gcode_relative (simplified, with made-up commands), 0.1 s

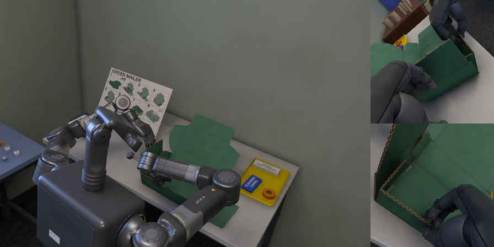R 433 61 59, 3 1 -100, 100 9 3, 0, tips 16 39 124, 24 52 125, 7 51 124, -10 43 56, -22 42 51. L 518 244 113, 1 -11 -99, -10 99 -11, 55, tips 15 -13 124, 21 -80 126, 5 -86 126, -12 -81 122, -28 -82 109. Base. Camera -412 -587 1016, 72 47 -52, 60 -80 10

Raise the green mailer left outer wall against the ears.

T2 G91 G1 X2.7 Y-8.9 Z2.2 A-1.5 B-0.2 C-0.4 S54.0
T2 M100 (middle) 0.0 1.3 -0.5
